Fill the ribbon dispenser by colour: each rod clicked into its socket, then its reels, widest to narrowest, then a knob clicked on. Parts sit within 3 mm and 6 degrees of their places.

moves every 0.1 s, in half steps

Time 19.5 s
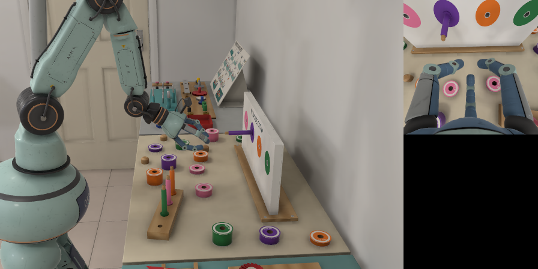C523 R504647586582557505475543413031t500477646i520512647m480511647e431528570

R475496435507496562500
R471490433497484562500
R465486435487474558500
R461484435481466552500
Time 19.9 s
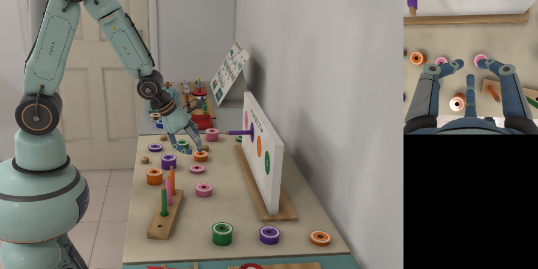C523 R497646572549586509467528410031t500477646i520512647m480511647e417520558

R458484434479460549500
R456486438480456546500
R455490448480456543500
R460496459484460539500
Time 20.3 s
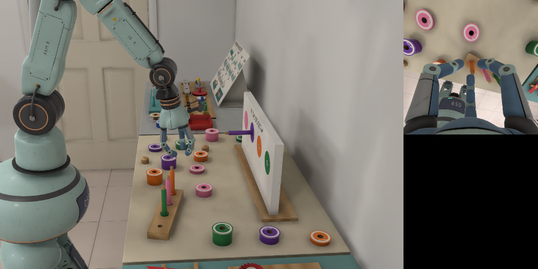C523 R486642559516599504491506401031t500476646i520512647m480511647e415520554

R469508475490468528500
R480518487493478519500
R490522495498490511500
R497520499
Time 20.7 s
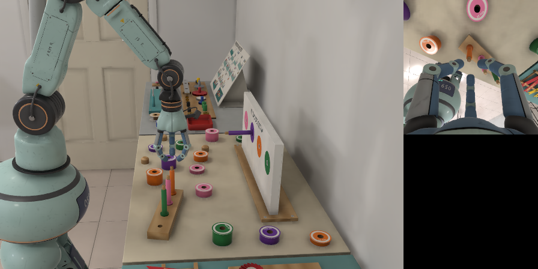C523 R481645554500600500507500400031t500476646i520512647m480511647e420521554

R500512500
hold
hold
hold
hold
